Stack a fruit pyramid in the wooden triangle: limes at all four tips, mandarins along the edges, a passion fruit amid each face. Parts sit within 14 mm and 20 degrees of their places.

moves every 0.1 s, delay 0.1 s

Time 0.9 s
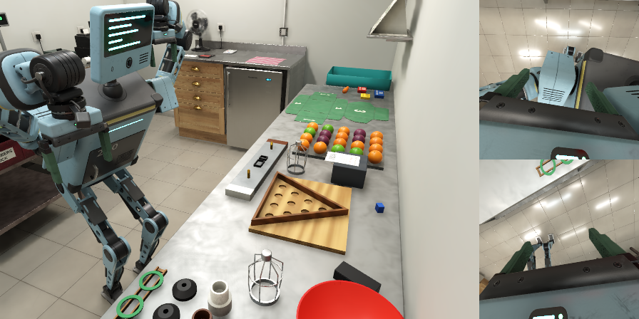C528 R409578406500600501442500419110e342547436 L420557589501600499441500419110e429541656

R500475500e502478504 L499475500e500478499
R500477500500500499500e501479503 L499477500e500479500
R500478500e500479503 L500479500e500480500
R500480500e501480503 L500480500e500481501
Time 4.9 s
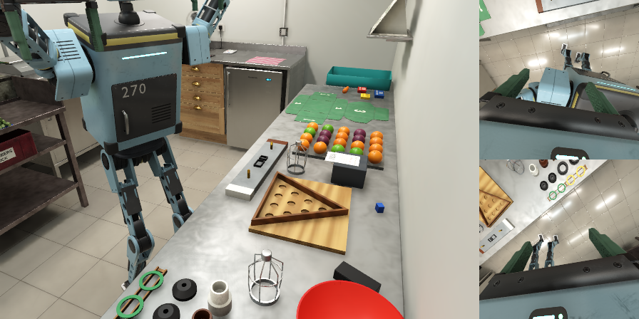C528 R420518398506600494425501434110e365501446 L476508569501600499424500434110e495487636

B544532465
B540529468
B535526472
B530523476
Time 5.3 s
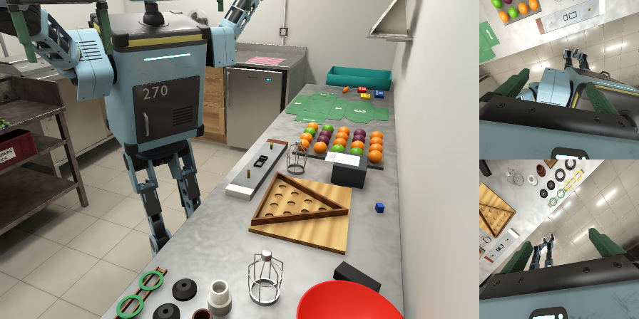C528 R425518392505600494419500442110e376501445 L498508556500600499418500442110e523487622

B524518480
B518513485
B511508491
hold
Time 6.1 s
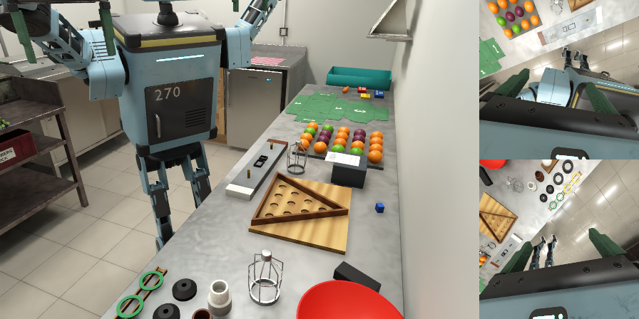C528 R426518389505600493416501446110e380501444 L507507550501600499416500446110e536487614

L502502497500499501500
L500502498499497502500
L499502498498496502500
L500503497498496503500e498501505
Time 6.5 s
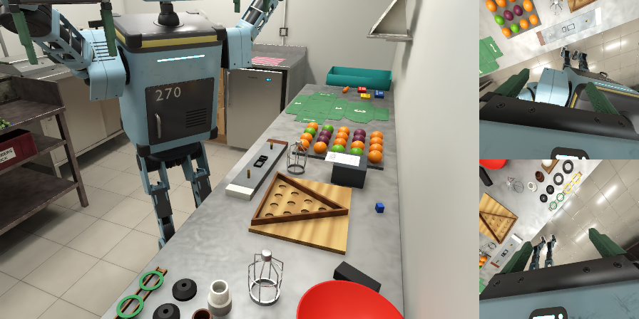C528 R427518389505600493416501446110e381501444 L507508549499600498417498444110e536487613

L501503495498495504500
L501504494497493504500e498502506
L502505493496492505500e498503507
L502505492496492506500e498503507
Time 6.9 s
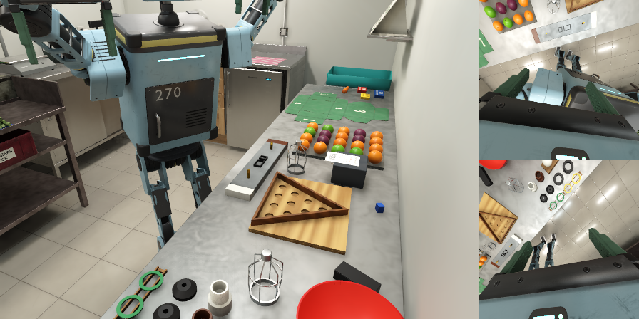C528 R427518389505600493416501446110e381501444 L508510546492599493424490436110e536488616

L502505492496491506500e499503507
R500500500 L502506491496490507500e499504507
L503506490495489508500e499504508
L505506488495488508500e499505509
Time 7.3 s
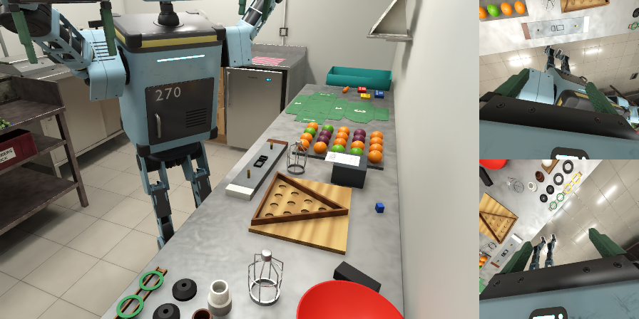C528 R427518389505600493416501446110e381501444 L509513542483597485436478426110e535490619

L506505488494487509500e498505510
L506507488494486510500e499507510
L507505488494485510500e499507511
L509505487494484511500e499507511
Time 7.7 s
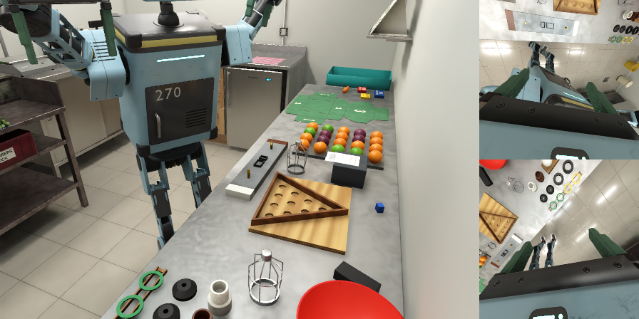C528 R427518389505600493416501446110e381501444 L512515537474592472457463418110e535492623

L510505486493483512500e499508512
L512506485493483513500e499509512
L514505486493482514500e499510512
L516505486493481515500e499511512
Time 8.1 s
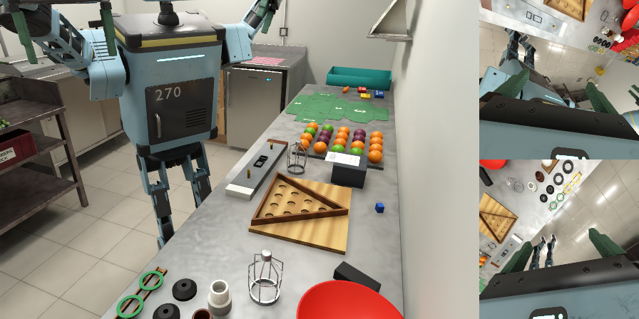C528 R427518389505600493416501446110e381501444 L517517531465583456488449415110e535496628

L518504486492481515500e499511513
L519505487492480516500e499512513
L521505488492480517500e499513513
L524505488492479518500e499513512
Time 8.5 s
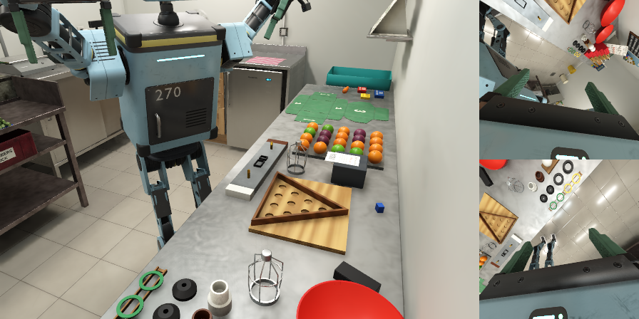C528 R427518389505600493416501446110e381501444 L526519525463567436526441423110e534501634

L526505489492479519500e499514512
L527506490492479519500e500514512
L529509492493479520500e500515511
L531509494493478521500e499515511
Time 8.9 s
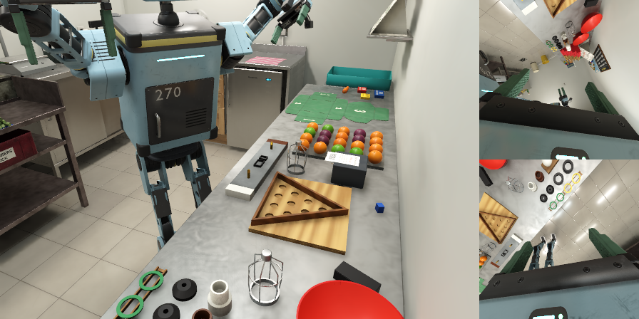C528 R427518389505600493416501446110e381501444 L536521521467550420560445441110e534506637

L532511495493478522500e500517510
L533511496492478522500e500517510
L535513497491477524500e501517509
L539511498490475528500e501518509
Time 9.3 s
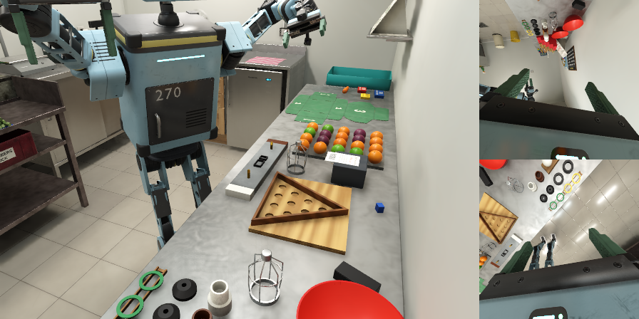C528 R427518389505600493416501446110e381501444 L553527519485528405593470477110e535515643

L543508499488473532500
L546506500487472534500
L548502503486471535500
L549504507486471535500
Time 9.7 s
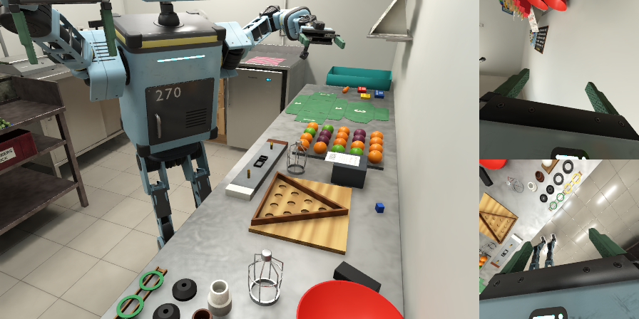C528 R427518389505600493416501446110e381501444 L573529519516509402596520518110e537523645

L549508511487471536500
L548514515489471536500e506508498
L545522518491471536500e507509498
L539530521493472536500e508508497
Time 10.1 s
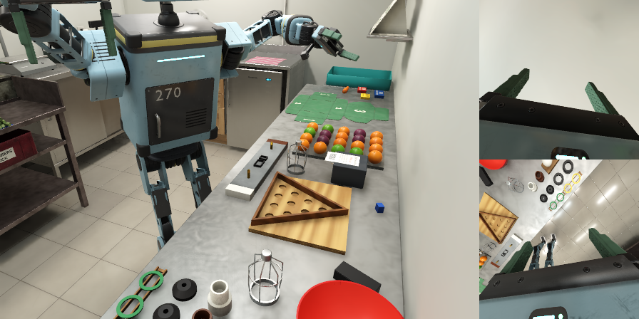C528 R427518389505600493416501446110e381501444 L591534525547509412564565542110e538526645

L531536524494472536500e507507497
L522542526496472536500e507507497
L512548527499474536500e507507496
L502549527502475535500e507506496
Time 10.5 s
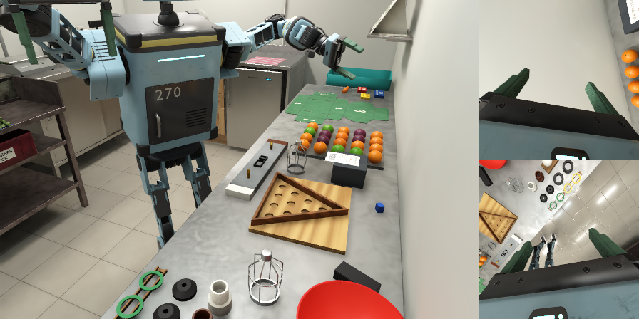C528 R427518389505600493416501446110e381501444 L603554537568540438493587549110e542530643

L492550527504476534500e507506495
L483549527506478533500e507506495
L475545527508480532500e507506496
L469540528509481531500e506506496
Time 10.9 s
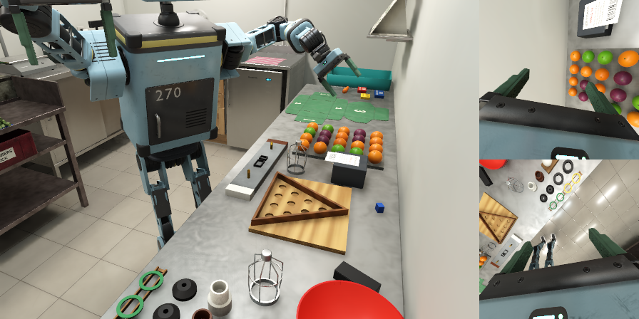C528 R427518389505600493416501446110e381501444 L597574548555575464438566543110e545532641

L463536527511482531500e507506495
L460530525512484530500e508506493
L459523524513485528500e507506496
L459519524513486527500e508508493
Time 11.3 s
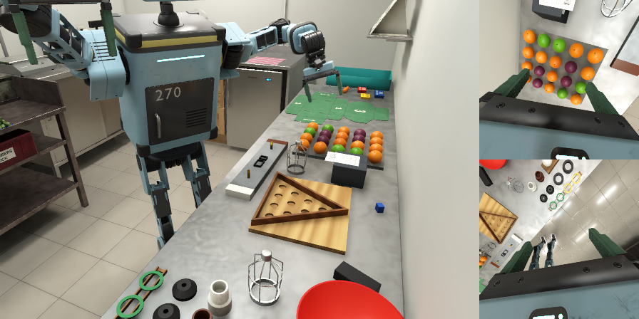C528 R427518389505600493416501446110e381501444 L582587558526595485410530532110e547534640

L461514522513486527500e509511493
L467511518513483525500e511512490
L480510511512481520500e512515490
L496512503509481513500e512514489
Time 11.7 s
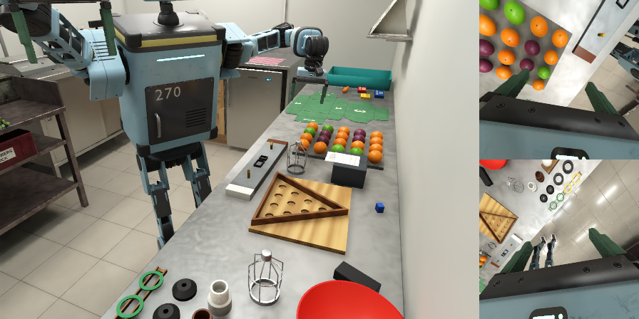C528 R427518389505600493416501446110e381501444 L566594567486599507401486507110e551540636

L509512496505482505500e511512488
L516513492502484500500e509511490
L520514491501485497500e508510491
L521514491500487496500e507507491
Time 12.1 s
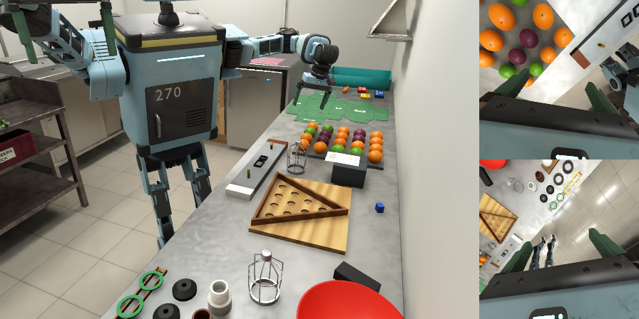C528 R427518389505600493416501446110e381501444 L571598565481598507403482485110e555544633

L521512491500488495500e506506493
L520512492500489495500
L519509493499490494500
L517509494500492495500
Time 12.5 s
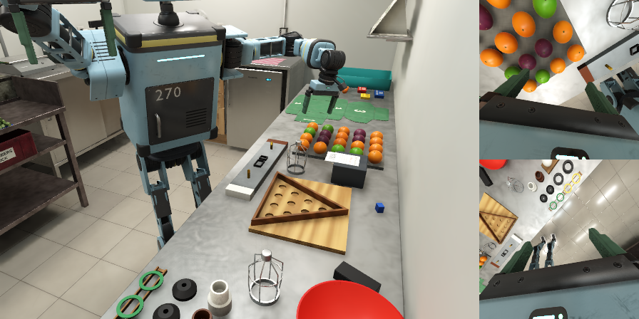C528 R427518389505600493416501446110e381501444 L580604561486599505406488467110e557547629

L515507495500493496500
L513506496500494496500
L511505497500495497500
L508504498500497498500
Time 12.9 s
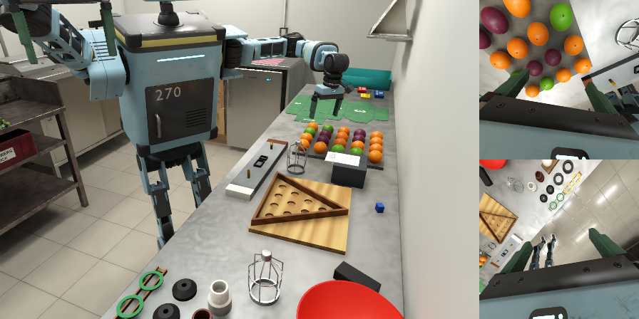C528 R427518389505600493416501446110e381501444 L586607559492600503410494457110e559547626

L506502499500498498500
hold
hold
L500500500
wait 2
L500507500499500500460
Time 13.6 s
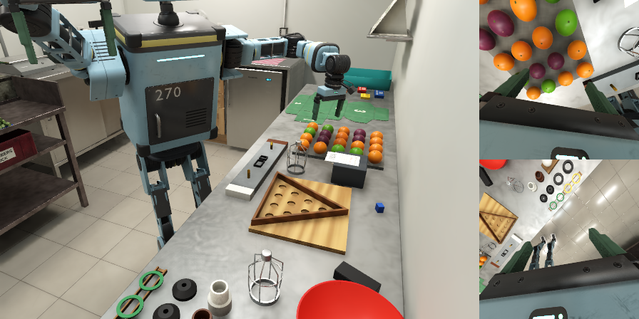C528 R427518389505600493416501446110e381501444 L588607558493600503411496455110e560547626

L501514499499499500460
L502523499500499500463
L503529498500500500500
L503525499
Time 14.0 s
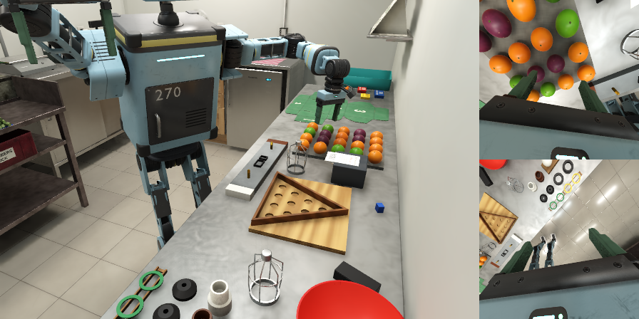C528 R427518389505600493416501446110e381501444 L588613558493600503411495455075e560548625

L502516499
L500508500
hold
hold
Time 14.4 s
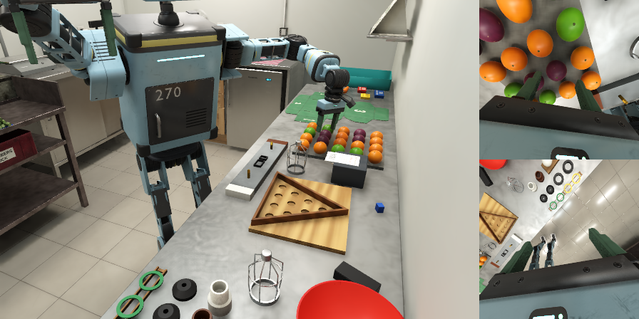C528 R427518389505600493416501446110e381501444 L589621558493600503411495455067e561549624

hold
L501505501
L501511502500500500497
L501521503
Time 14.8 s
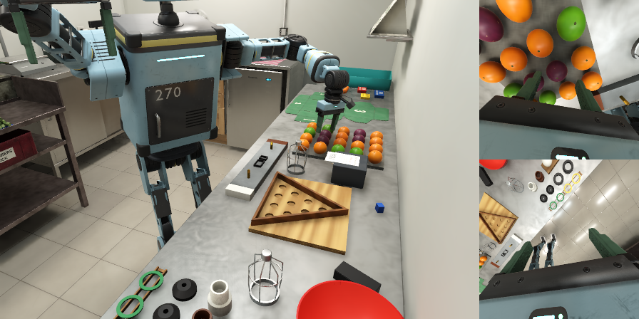C528 R427518389505600493416501446110e381501444 L589623558494600503411495455067e561549624

L500529504
L499530503499500500496
L499524501
L499517500
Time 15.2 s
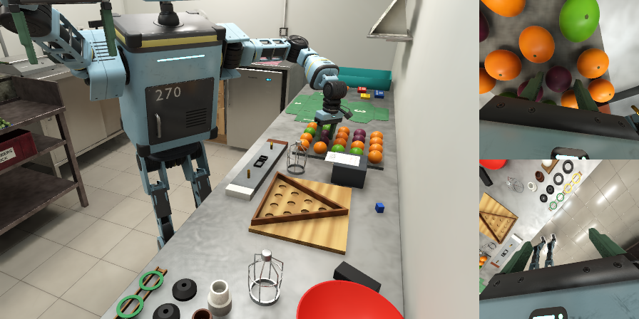C528 R427518389505600493416501446110e381501444 L590634559493600502411495455060e562550622

L499510500
L499505500
hold
L500500500500500500497
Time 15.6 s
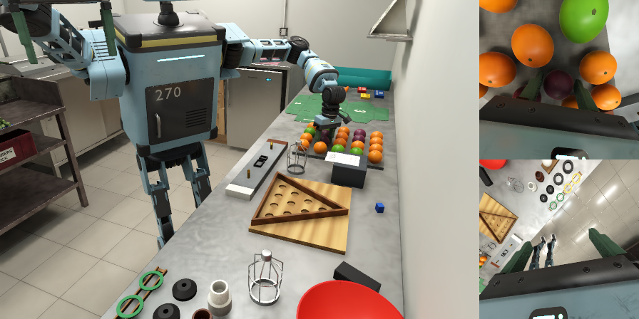C528 R427518389505600493416501446110e381501444 L589638559494600502411495455060e562551621

hold
L500499500500500500494
hold
L500500500500500500494
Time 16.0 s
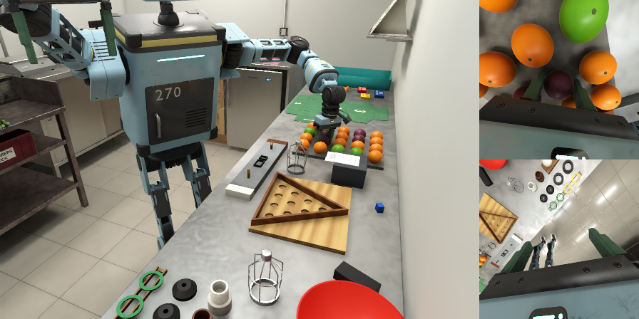C528 R427518389505600493416501446110e381501444 L589638559494600502411495455052e562551621

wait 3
L500500500500500500494
hold
hold
L500494500
L500486500
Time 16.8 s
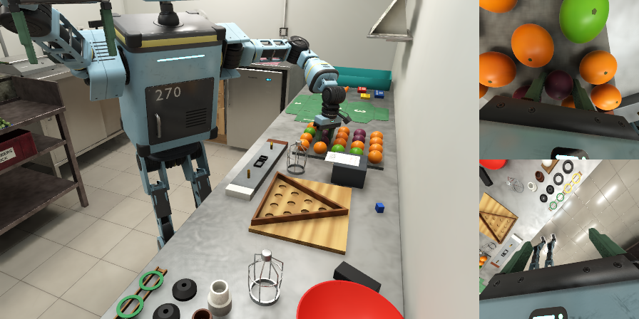C528 R427518389505600493416501446110e381501444 L589638559493600502411495455050e562551621

L501473500
L499463498501500500500
L495459488
L489462476501501500500
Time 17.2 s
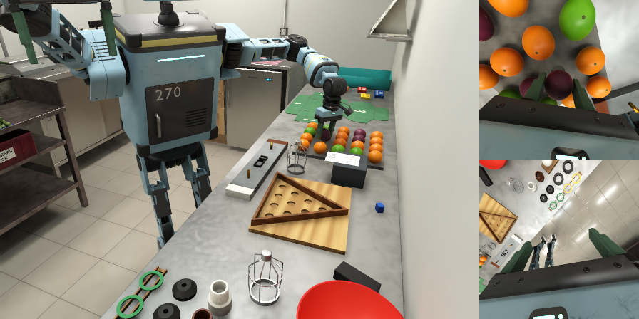C528 R427518389505600493416501446110e381501444 L589625559494600502411495455050e561549623

L483469465502501500500
L479477457502501500500
L478480454
L478481454501501500500e515503462
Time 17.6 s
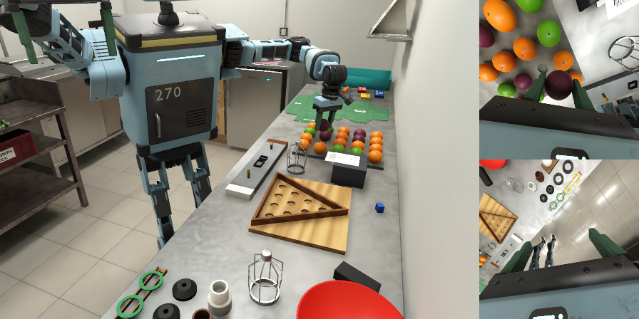C528 R427518389505600493416501446110e381501444 L581613543494600505410497456050e566551612

L478480454501501500500
L478480454502501500500
L477482454502501500500
L478484454501501500500
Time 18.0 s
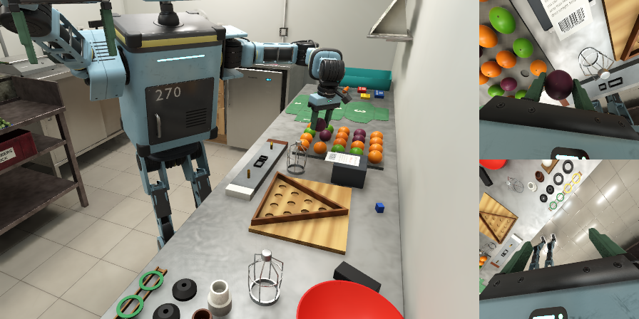C528 R427518389505600493416500446110e381501444 L571604523494600507410498457050e571552593

L477490453501501500500
L476497452501501500500e500500448
L476505452501501500500e497501447
L477511452501501500500e493504449
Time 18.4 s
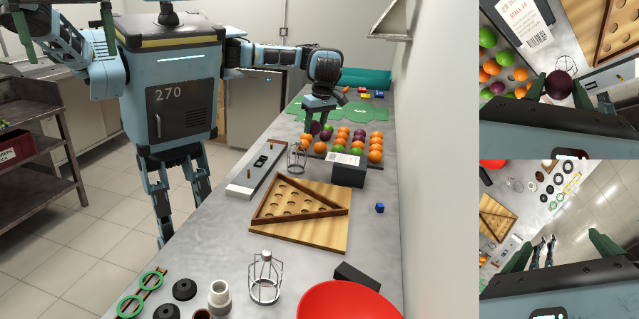C528 R427518389505600493416500446110e381501444 L561601503494599509409498458050e571552570

L478518454501501500500
L479520456501501500500
L478524457501501500500
L478524456501501499500
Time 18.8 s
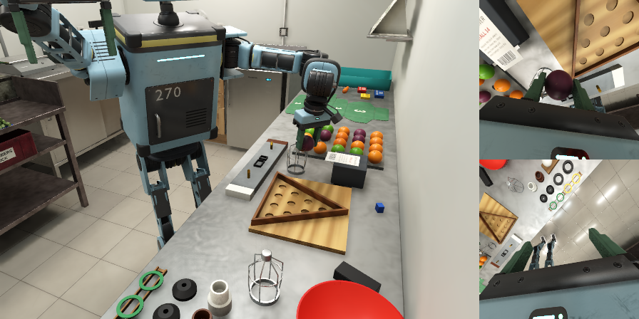C528 R427518389505600493416501446110e381501444 L553607485494599512409499459050e567555554

L479523455501501499500
L479522457
L482520463500501500500
L485516470e476503470
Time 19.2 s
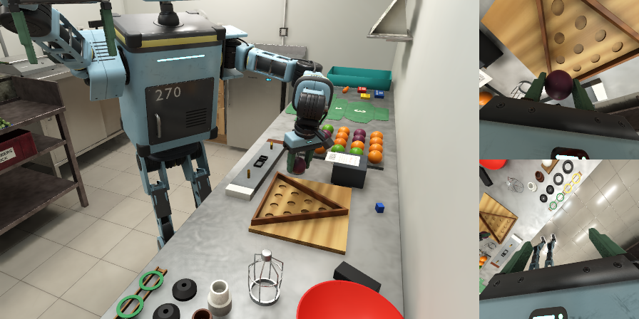C528 R427518389505600493416501446110e381501444 L542618464494599514408500461050e554562530

L491510479e482501479
L494506487e489501487
L497504495500501500500
hold
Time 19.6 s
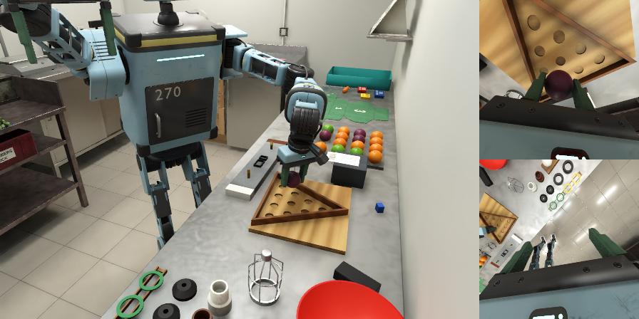C528 R427518389505600493416501446110e381501444 L538623456494599514408500461050e548562524

hold
hold
L501505499
L503511498499499500500
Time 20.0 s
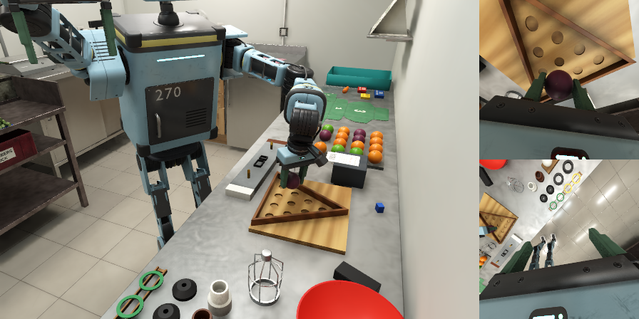C528 R427518389505600493416501446110e381501444 L538623456495599514408500462050e548562524

L503519498
L503524498
L502524499
L501520499499500500500
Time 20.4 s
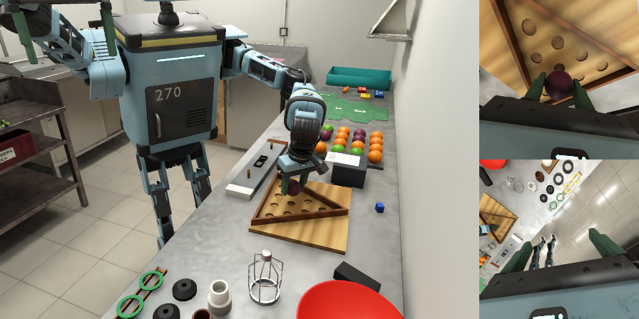C528 R427518389505600493416501446110e381501444 L540631455494599513408500461050e546567523

L500514500
L499509500500500500510
L500504500
L500502500
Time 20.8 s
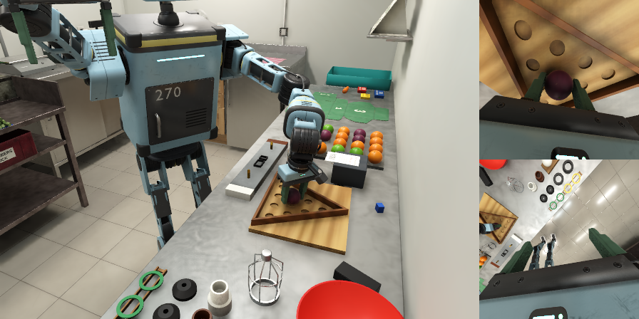C528 R427518389505600493416501446110e381501444 L540637455494599513408500461053e545569523

hold
hold
hold
hold
hold
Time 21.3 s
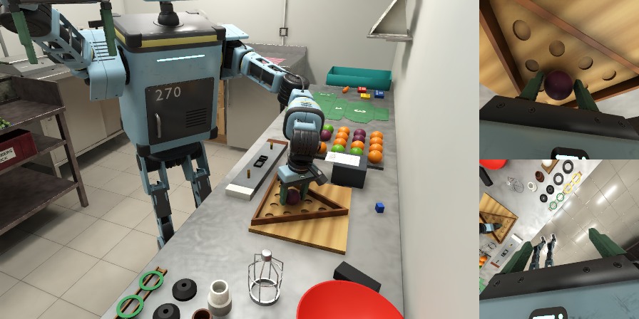C528 R427518389505600493416501446110e381501444 L540637455494599513408500461060e545569523

L500493500
L500485500
L501472501
L502463506500500500506
L507464521500500501500e525481523
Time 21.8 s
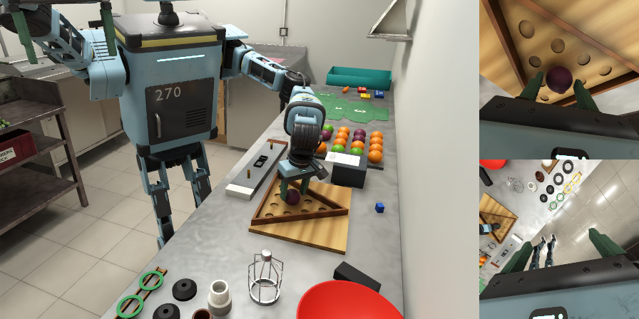C528 R427518389505600493416501446110e381501444 L540631455494599513408500461060e547567524

L511472539500500502500
L515477549500500502500
L516478551499500502500
L515480551499500502500
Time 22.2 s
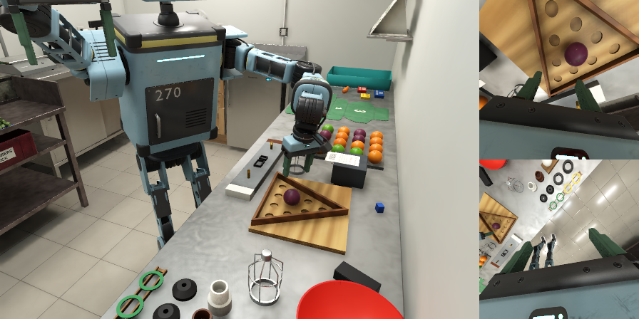C528 R427518389505600493416501446110e381501444 L544617469493599512408498461066e559560538

L515481552500500503500
L515481551
L515482551500499503500e513488552
L515486552
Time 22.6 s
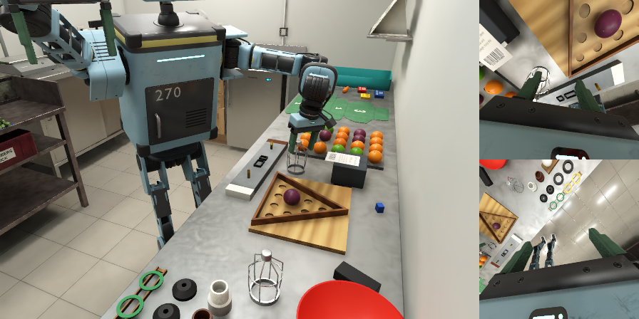C528 R427518389505600493416501446110e381501444 L551608494490599510408495461066e571556566

L516492554500500503500
L516500554500500503500
L516506553500500503500
L515516550500500502500
